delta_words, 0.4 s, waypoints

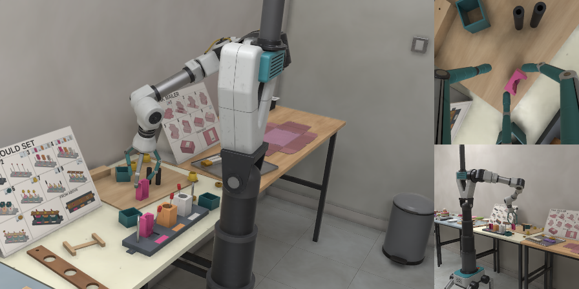R -213 824 1774, -13 96 25, 82 24 -51, 64, tips 0 -39 199, 33 19 200, -33 19 200. Base. Camera 1705, 3 35 94, 100 -9 0

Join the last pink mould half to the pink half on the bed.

R down 13 tipaway 0 close 1t500500500i501500499m500500500 B500499500
